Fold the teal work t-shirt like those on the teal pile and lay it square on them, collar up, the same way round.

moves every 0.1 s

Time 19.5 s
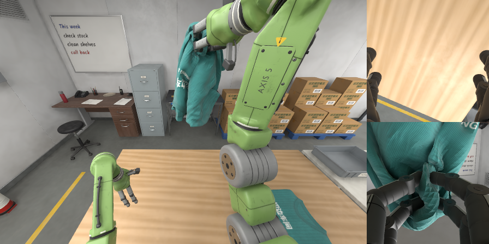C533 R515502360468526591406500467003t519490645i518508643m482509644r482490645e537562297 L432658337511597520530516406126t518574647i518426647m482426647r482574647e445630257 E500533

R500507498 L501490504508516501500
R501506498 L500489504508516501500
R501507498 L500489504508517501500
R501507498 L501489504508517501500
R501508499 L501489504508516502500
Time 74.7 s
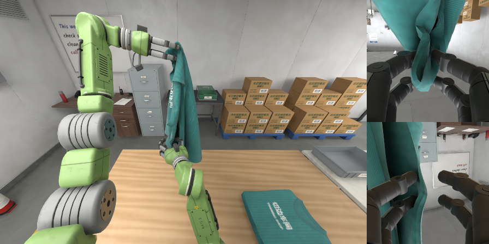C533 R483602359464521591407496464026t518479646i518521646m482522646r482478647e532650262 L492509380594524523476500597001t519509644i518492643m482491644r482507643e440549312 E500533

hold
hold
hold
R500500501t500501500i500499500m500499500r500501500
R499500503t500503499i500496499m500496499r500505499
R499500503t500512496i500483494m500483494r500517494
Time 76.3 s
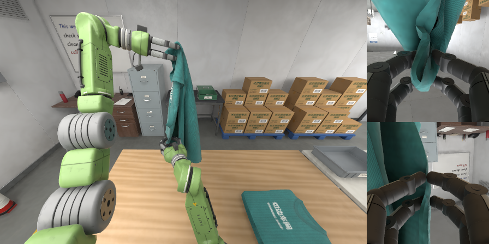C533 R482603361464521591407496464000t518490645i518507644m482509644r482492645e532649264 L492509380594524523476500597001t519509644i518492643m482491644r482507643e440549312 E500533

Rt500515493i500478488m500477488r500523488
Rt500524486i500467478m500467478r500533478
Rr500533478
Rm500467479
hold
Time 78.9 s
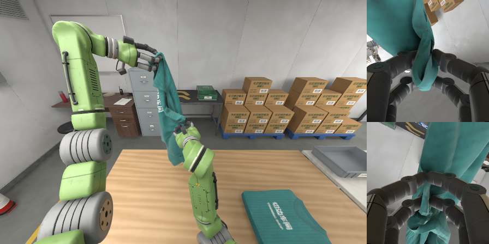C533 R501585365486528595414543474000t518493644i518505644m482508644r482492645e525638279 L472517390577527558458452577001t519509644i518492643m482491644r482508643e434564312 E500533

R514480501502503487500 L487508507512493508500m500532479
R513481501500503488500 L488508507511495510500
R513481500498503488500 L489508507509496512500
R512480500498502489500 L489507508507497513500
R512480500498502489500 L490507508507497514500
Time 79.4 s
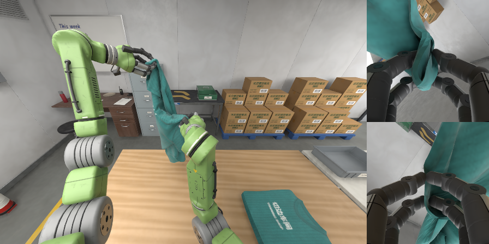C533 R508575366497531595425562477000t518493644i518505644m482508644r482492645e522628286 L464522396565529570463431562001t519509644i518492643m482491644r482507644e433569312 E500533

R512480500497503489500 L490507507507497514500r500469480
R512480500497503489500 L490508507507497514500t499477487
R512480500497502489500 L490507507507497515500
R512481499497502490500 L491508507507498515500
R511480499498502490500 L492508507507498514500
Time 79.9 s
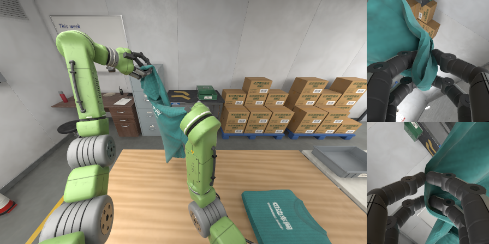C533 R514564367508536593438575476000t518493644i518505644m482508644r482492645e519616292 L458527401553535577482416551001t519509645i518492643m482491644r482507644e433570313 E500533

R510480500498502489500 L492508507507497514500
R510480500497503489500 L492508507507497514500
R510480499497503489500 L492508506507497514500
R509481499498502489500 L492508506508497515500
R509480499498502489500 L493508507508497515500
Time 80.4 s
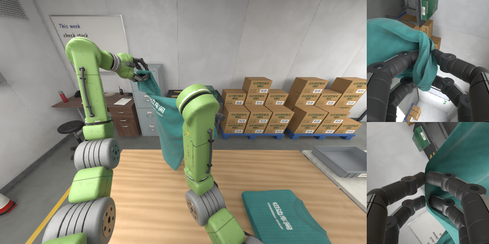C533 R519554368519538590454585474000t518493644i518505644m482508644r482492645e516604295 L452532406539536585504408538001t519509645i518492643m482491644r482507644e435575314 E500533

R508480499497502490500 L494509507507498514500
R507480499497502490500 L495508507507498514500
R507480498498502489500 L495509507507497515500
R507481498498502489500 L496509506507497514500
R505484498498502491500 L497507505506498512500
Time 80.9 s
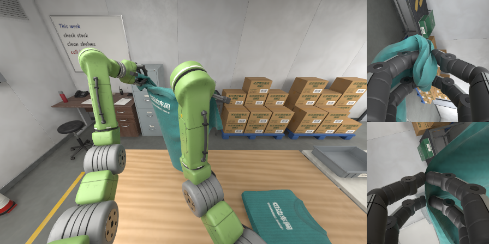C533 R523544368531538587471591470000t518493644i518505644m482508644r482492645e513594296 L448537411525534591527408527001t519509645i518492643m482491644r482507644e438582315 E500533

R504486498499501493500 L498505504505498509500
R503490498500501495500 L499504502504498506500
R503494498500501497500 L500502500502499504500
hold
L501499499
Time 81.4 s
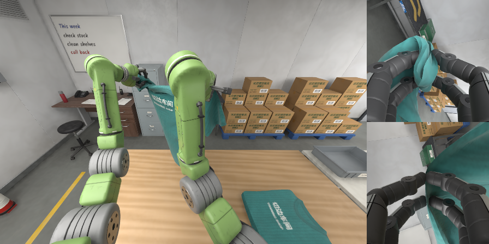C533 R524539368535537586478593469000t518493644i518505644m482508644r482492645e512590297 L447539413520531593536410523001t519509645i518492643m482491644r482508644e440586316 E500533

hold
Le498505507
hold
hold
hold
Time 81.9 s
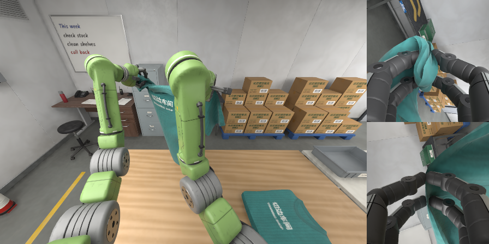C533 R524539368535537586478593469000t518493644i518505644m482508644r482492645e512590297 L447539413520531593536410523001t519509645i518492643m482491644r482508644e439586317 E500533

hold
hold
hold
hold
hold
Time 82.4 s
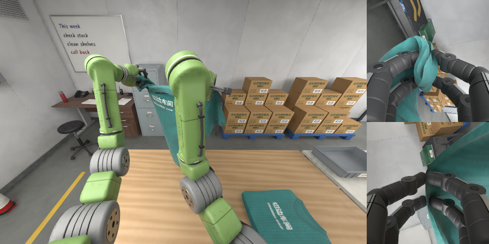C533 R524539368535537586478593469000t518493644i518505644m482508644r482492645e512590297 L447539413520531593536410523001t519509645i518492643m482491644r482508644e439586317 E500533

hold
hold
hold
hold
hold
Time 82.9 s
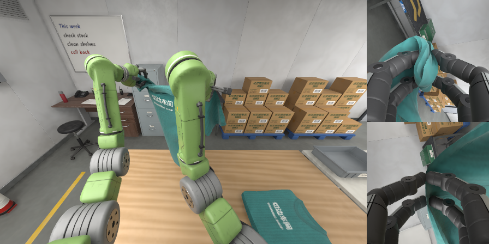C533 R524539368535537586478593469000t518493644i518505644m482508644r482492645e512590297 L447539413520531593536410523001t519509645i518492643m482491644r482508644e439586317 E500533

hold
hold
hold
hold
hold
hold
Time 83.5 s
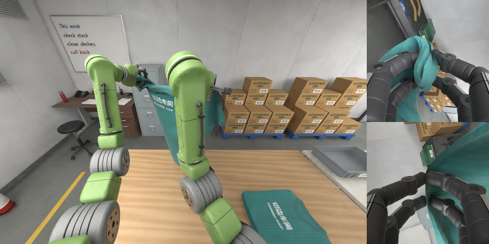C533 R524539368535537586478593469000t518493644i518505644m482508644r482492645e512590297 L447539413520531593536410523001t519509645i518492643m482491644r482508644e439586317 E500533

hold
hold
L502499498498496490500
L501499498496492478500
L501499498494489468500
L501498498492487461500
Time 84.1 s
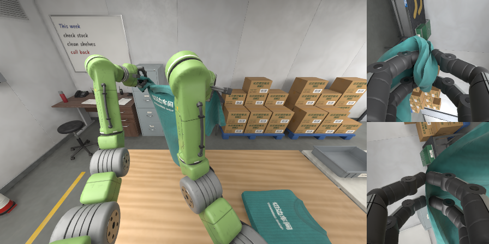C533 R524539368535537586478593469000t518493644i518505644m482508644r482492645e512590297 L446539413520531593505405531001t519509645i518492643m482491644r482508644e440586316 E500533

L502499498491486455500
L502499498490484452500
L501498498490484451500
L501499499490484452500
L501499498490484451500
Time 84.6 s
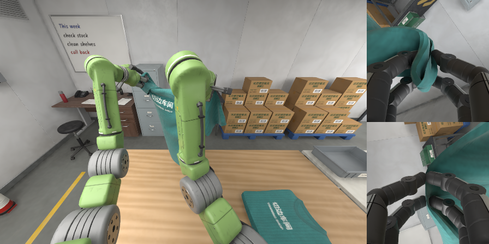C533 R524539368535537586478593469000t518493644i518505644m482508644r482492645e512590297 L446540413520531593423446534001t518509645i518492643m482491644r482507644e440585315 E500533

L502498498490484451500
L502499498489484451500
L502498498489484451500
L501499498490484450500
L501499498490483450500
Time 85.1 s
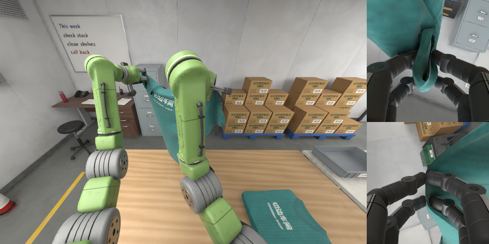C533 R524539368535537586478593469000t518493644i518505644m482508644r482492645e512590297 L447539413521531593408537508001t518509645i518492643m482491644r482507644e440584312 E500533

L501499498489483451500
L502498498489484451500
L502499498490484451500
L501499498490483451500
L501499498490484451500
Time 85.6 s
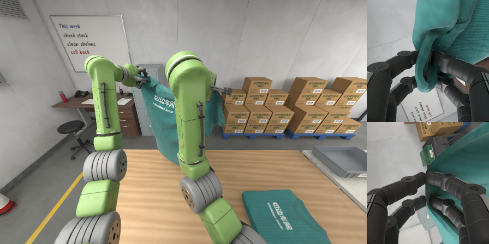C533 R524539368535537586478593469000t518493644i518505644m482508644r482492645e512590297 L446539413520531593477594473001t518509645i518492643m482491644r482507644e440582310 E500533

L502498498490484451500
L501498498490484451500
L501499498490484451500
L501499499490484453500
L501499498490485456500
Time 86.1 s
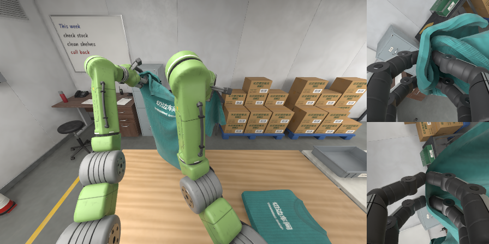C533 R524539368535537586478593469000t518493644i518505644m482508644r482492645e512590297 L446539413520531593567565464001t517509645i518492643m482491644r482507644e441580307 E500533

L502499498491486459500
L502499498492487462500
L502499498494489468500
L502498498495492475500
L501499498497496486500
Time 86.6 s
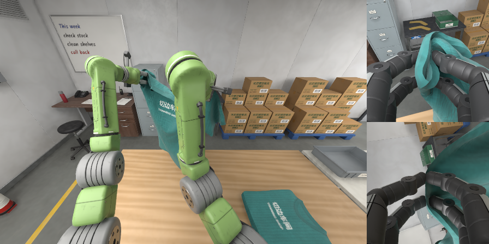C533 R524539368535537586478593469000t518493644i518505644m482508644r482492645e512590297 L447540413520531593597504477001t517509645i518492643m482491644r482507644e441578305 E500533

L501498498
hold
hold
hold
hold
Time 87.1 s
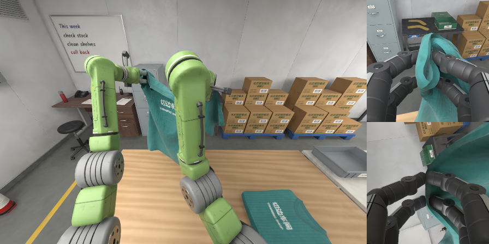C533 R524539368535537586478593469000t518493644i518505644m482508644r482492645e512590297 L447539413520531593598500478001t517509645i518492643m482491644r482507644e441578305 E500533

hold
L502498498
hold
hold
hold
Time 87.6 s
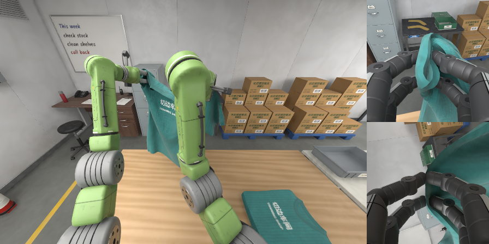C533 R524539368535537586478593469000t518493644i518505644m482508644r482492645e512590297 L447539413520531593598501478001t517509645i518492643m482491644r482507644e441578305 E500533

hold
hold
hold
hold
hold
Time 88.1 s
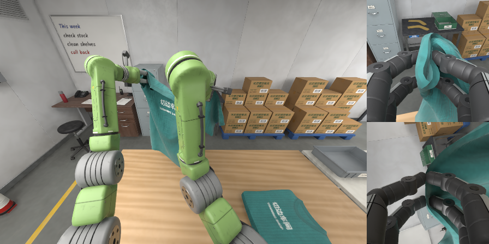C533 R524539368535537586478593469000t518493644i518505644m482508644r482492645e512590297 L447539413520531593598501478001t517509645i518492643m482491644r482507644e441578305 E500533

hold
hold
hold
hold
hold
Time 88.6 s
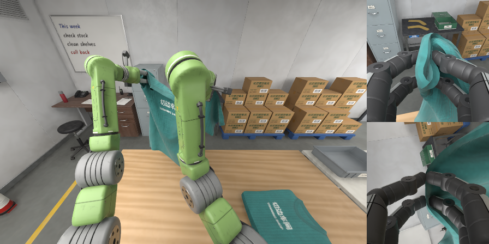C533 R524539368535537586478593469000t518493644i518505644m482508644r482492645e512590297 L447539413520531593598501478001t517509645i518492643m482491644r482507644e441578305 E500533

hold
hold
hold
hold
hold
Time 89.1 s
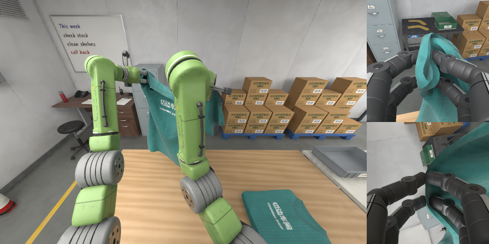C533 R524539368535537586478593469000t518493644i518505644m482508644r482492645e512590297 L447539413520531593598501478001t517509645i518492643m482491644r482507644e441578305 E500533

hold
hold
hold
hold
hold
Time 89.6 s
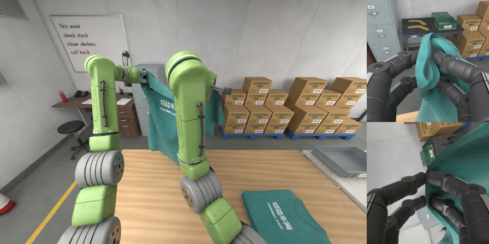C533 R524539368535537586478593469000t518493644i518505644m482508644r482492645e512590297 L447539413520531593598501478001t517509645i518492643m482491644r482507644e441578305 E500533

hold
hold
hold
hold
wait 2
E504501
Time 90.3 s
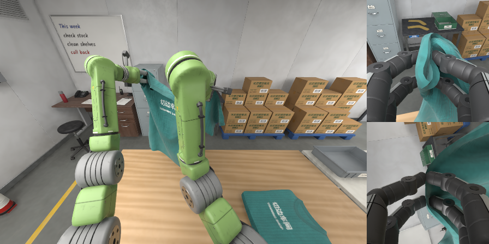C533 R524539368535537586478593469000t518493644i518505644m482508644r482492645e512590297 L447539413520531593598501478001t517509645i518492643m482491644r482507644e441578305 E500533

E522504
E550508
E582513
E612518
E635522
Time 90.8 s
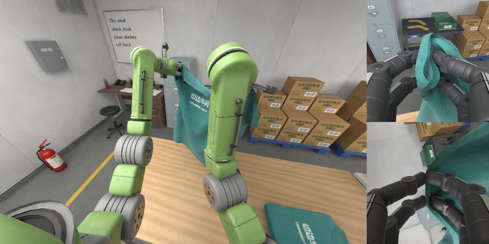C536 R564538355559537572470593477000t518493644i518505644m482508644r482492645e532589290 L504538421547531583587501450001t517509645i518492643m482491644r482507644e467577319 E517536

E649524
E652524
E644523
E625520
E598516
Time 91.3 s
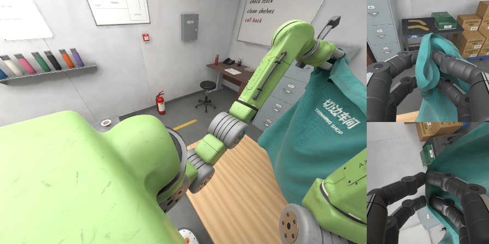C543 R635535272593537509463593505000t518493644i518505644m482508644r482492645e567586250 L639535362592531525526501404001t517509645i518492643m482491644r482507644e541574316 E562543

E564510
hold
hold
hold
hold
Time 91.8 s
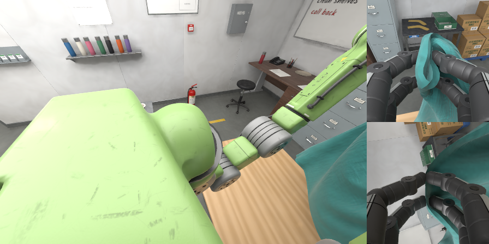C545 R642535242592537488465593513000t518493644i518505644m482508644r482492645e570585234 L665535328595531504504501400001t517509645i518492643m482491644r482507644e559573305 E575545

hold
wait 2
E491501
E469504
E438507
E406510
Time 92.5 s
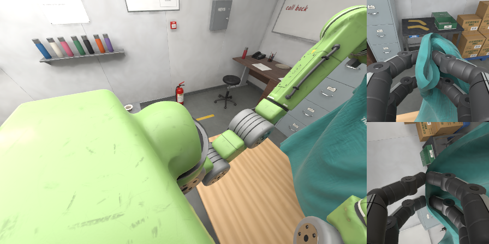C546 R638534264593537503463593508000t518493644i518505644m482508644r482492645e568585246 L648534353593531519520501402001t517509645i518492643m482491644r482507644e546573314 E566546

E379513
E361515
E356516
E364515
E383512
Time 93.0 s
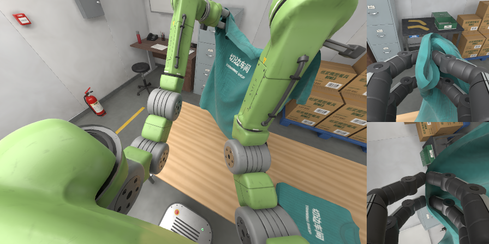C551 R579533349567537564467593481000t518493644i518505644m482508644r482492645e539583288 L526533422556531577581501441001t517509645i518492643m482491644r482507644e477571325 E524551

E413509
E448505
hold
hold
hold
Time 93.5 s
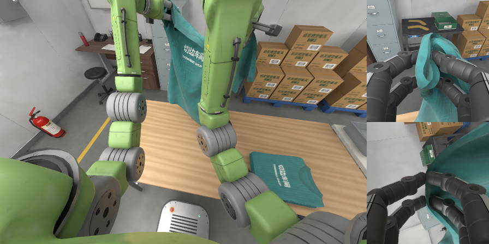C552 R548532365550537579473593474000t518493644i518505644m482508644r482492645e524583297 L480532423536531588592501462001t517509645i518492643m482491644r482507644e455571317 E510552

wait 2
R501499498
B500500499
B498504492
B495511480
B492519465
B490525452
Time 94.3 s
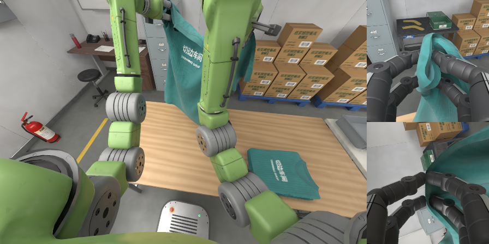C552 R548532365550537578473592474000t518493644i518505644m482508644r482492645e522583296 L479532423536531588592501462001t517509645i518493643m482491644r482507644e454571316 E510552

B488531442
B486535435
B485538430
B485539428
B486538430
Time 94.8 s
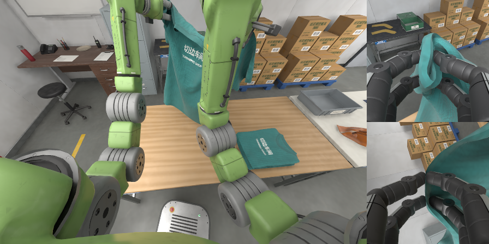C552 R548532365550537579473593474000t518493644i518505644m482508644r482492645e524583297 L480532423536531588592501462001t517509645i518493643m482491644r482507644e455571317 E510552

B487534435
B488530442
B490525452
Lm500532479 B493518465
B495511480
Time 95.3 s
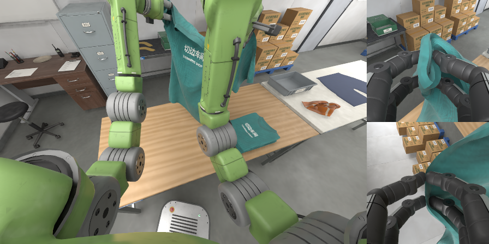C552 R548532365550537579473593474000t518493644i518505644m482508644r482492645e525583297 L480532423536531588592500462001t517510645i518493643m482491644r482507644e456571317 E510552

hold
hold
hold
hold
hold
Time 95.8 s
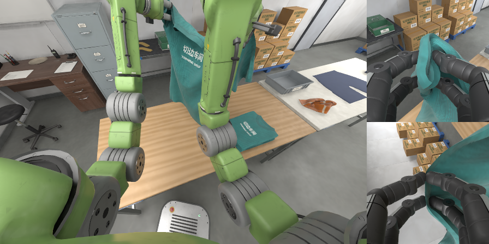C552 R548532365550537579473593474000t518493644i518505644m482508644r482492645e524583297 L480532423536531588592501462001t517510645i518493643m482491644r482507644e455571317 E510552

R499499497500500500500
R499499497
hold
hold
hold
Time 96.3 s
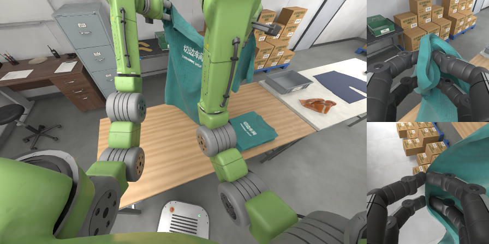C552 R548532365550537579473593473000t518493644i518505644m482508644r482492645e524583297 L480532423536531588592500462001t517510645i518493643m482491644r482507644e456571317 E510552

hold
hold
hold
hold
hold
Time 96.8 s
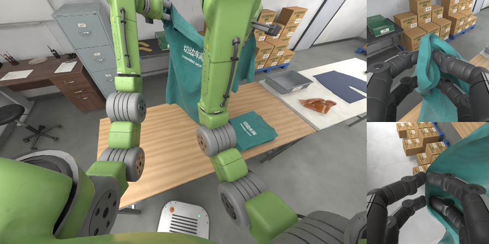C552 R548532365550537578473593473000t518493644i518505644m482508644r482492645e524583297 L480532423536531588592500462001t517510645i518493643m482491644r482507644e455571317 E510552

hold
hold
hold
hold
hold
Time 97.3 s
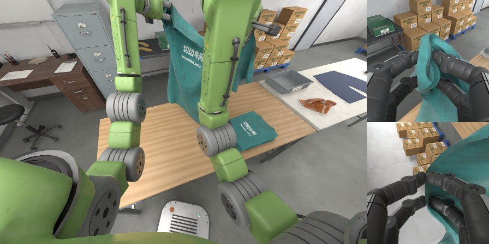C552 R548532365550537578473592473000t518493644i518505644m482508644r482492645e524583297 L480532423536531588592500462001t517510645i518493643m482491644r482507644e455571317 E510552

hold
hold
hold
hold
hold
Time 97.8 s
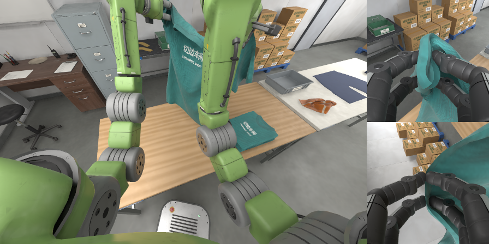C552 R548532365550537578473593473000t518493644i518505644m482508644r482492645e524583297 L480532423536531588592500462001t517510645i518493643m482491644r482507644e455571317 E510552

hold
hold
hold
hold
hold
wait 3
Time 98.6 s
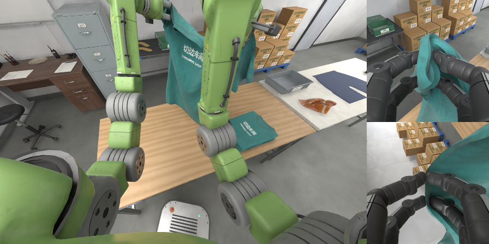C552 R548532365550537578473593473000t518493644i518505644m482508644r482492645e524583297 L480532423536531588592500462001t517510645i518493643m482491644r482507644e455571317 E510552

hold
hold
hold
hold
hold
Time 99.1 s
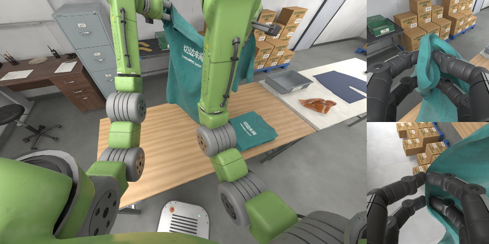C552 R548532365550537578473593473000t518493644i518505644m482508644r482492645e524583297 L480532423536531588592500462001t517510645i518493643m482491644r482507644e455571317 E510552

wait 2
R502500497 L503500498
R503501496501501501500 L506501499
R505503494501501502500 L512502500500501500500
R508506492501502502500 L517504501
R511508490501503503500 L523507503500501500500
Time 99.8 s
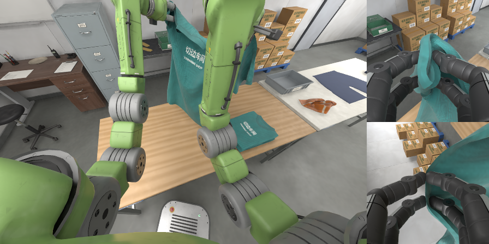C552 R550534363550537578471592475000t518493644i518505644m482508644r482492645e525585296 L484534424537531588592500461001t517510645i518493643m482491644r482507644e458571317 E510552

R512509489502503504500 L527509504500502500500
R513510488502503504500 L529510504501502500500
R513510488502503503500 L529510504501502500500
R512509488502503503500 L528509504500502500500
R511509488502504504500 L528509504500502500500
